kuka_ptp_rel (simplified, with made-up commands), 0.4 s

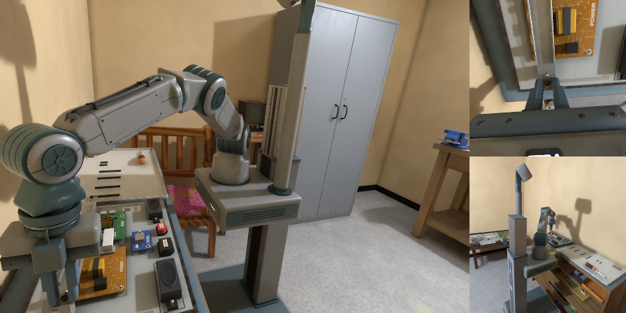R joints -54 56 -18 54 16 72 -51, 530 485 79, 0 0 -100, -100 1 0, 15. Torso joints 485. Base. Camera 434 863 417, -39 -87 -30, -92 38 9

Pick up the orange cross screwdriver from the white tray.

PTP_REL {A1 0.26, A2 -2.76, A3 -0.11, A4 1.69, A5 -0.82, A6 1.58, A7 -0.53}
GRIP(17.8)
